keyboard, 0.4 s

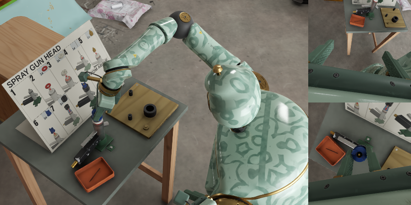R -186 960 794, -39 92 -3, -8 0 100, 29. L 40 809 382, -47 65 60, 79 1 62, 110. Base. Camera 1125, 0 75 66, 100 -1 0

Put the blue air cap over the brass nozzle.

R> f6 z17
